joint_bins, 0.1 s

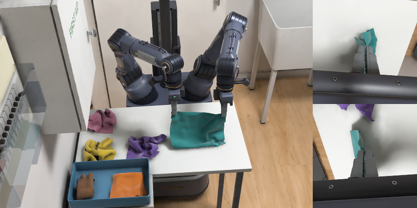R joints -30 35 14 64 -29 89 -47, 492 7 1045, 15 0 -99, -99 0 -15, 2. L joints -4 18 12 80 -25 80 -73, 497 216 1021, 14 0 -99, 99 0 14, 2. Torso joints 396. Base. Camera 1709 -53 2169, -75 -1 -66, 3 100 -5

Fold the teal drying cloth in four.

129 126 129 138 130 124 131 0 129 126 128 135 129 127 129 0 128 128 128 128
